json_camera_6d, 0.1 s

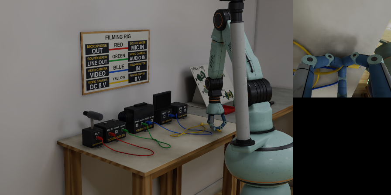R 364 174 1984, 5 99 12, 48 8 -87, 2, tips 0 -7 129, 9 3 131, -8 5 131. Base. Camera 603, 0 -98 -21
{"arm": {"position": [0.364, 0.174, 1.984], "rotation": [0.875, -0.103, 0.473, 0.481, 0.077, -0.873], "gripper": 0.002, "thumb": [0.000, -0.007, 0.129], "index": [0.009, 0.003, 0.131], "middle": [-0.008, 0.005, 0.131]}, "base": [0.000, 0.000, 0.000]}

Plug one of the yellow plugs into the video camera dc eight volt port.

{"arm": {"position": [0.364, 0.160, 1.981], "rotation": [0.875, -0.103, 0.473, 0.481, 0.076, -0.874], "gripper": 0.000, "thumb": [0.000, -0.007, 0.130], "index": [0.005, 0.002, 0.129], "middle": [-0.004, 0.003, 0.129]}, "base": [0.000, 0.000, 0.000]}
